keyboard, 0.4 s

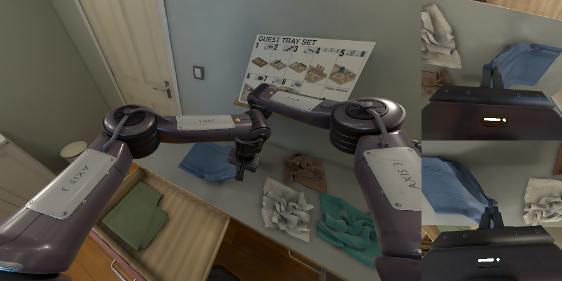R 181 508 484, -10 99 -5, 90 7 -43, 7. L 123 510 356, 3 98 22, -91 -7 41, 4. Base. Head 0 43. Camera 1512, 0 69 73, 100 0 0

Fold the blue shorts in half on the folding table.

R> r32 w1 L> r31
